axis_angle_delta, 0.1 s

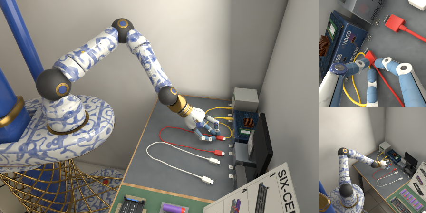R 637 -65 16, 72 -25 -65, -62 21 -76, 13, tips 0 -16 147, 12 6 145, -13 5 146. Base. Camera 392 -667 651, 4 79 -62, 100 -8 -4

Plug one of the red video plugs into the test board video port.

position: 0.2 -0.1 -0.3; rotation: 0.03 -0.03 -1.00 0.3; gripper: 1.7; thumb: 0.0 0.0 0.0; index: 0.2 0.4 0.2; middle: -0.2 0.4 0.2
base: 0.0 0.0 0.0
